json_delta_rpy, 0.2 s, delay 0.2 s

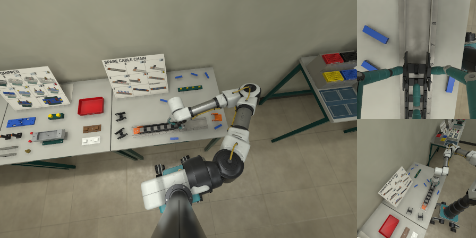R 386 -113 62, 0 0 -100, -79 61 0, 44, tips 0 -35 199, 29 19 200, -14 8 196. Base. Camera 34 -24 1096, 35 -10 -93, -28 -96 0

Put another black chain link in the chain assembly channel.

{"arm": {"position": {"x": -0.7, "y": 0.5, "z": -9.8}, "grip": 0.17}}
